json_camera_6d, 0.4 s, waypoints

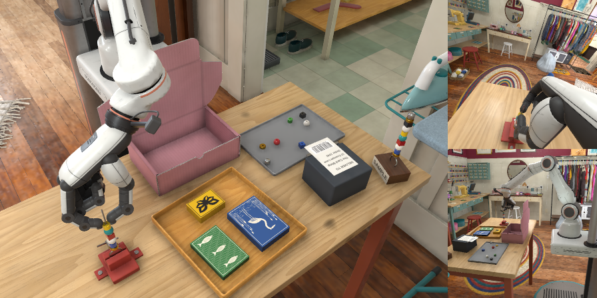R -228 146 789, 14 91 39, -92 26 -28, 0, tips 24 50 155, 26 79 157, 9 63 93, -14 59 83, -31 58 75. Base. Camera 782, 0 -73 -68
{"arm": {"position": [-0.228, 0.146, 0.789], "rotation": [0.357, 0.323, -0.877, -0.924, 0.261, -0.280], "gripper": 0.000, "thumb": [0.024, 0.050, 0.155], "index": [0.026, 0.079, 0.157], "middle": [0.009, 0.063, 0.093], "ring": [-0.014, 0.059, 0.083], "little": [-0.031, 0.058, 0.075]}, "base": [0.000, 0.000, 0.000]}

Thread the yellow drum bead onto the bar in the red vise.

{"arm": {"position": [-0.226, 0.146, 0.789], "rotation": [0.357, 0.323, -0.877, -0.924, 0.261, -0.280], "gripper": 0.000, "thumb": [0.025, 0.056, 0.153], "index": [0.027, 0.074, 0.155], "middle": [0.009, 0.063, 0.092], "ring": [-0.015, 0.059, 0.083], "little": [-0.030, 0.058, 0.075]}, "base": [0.000, 0.000, 0.000]}
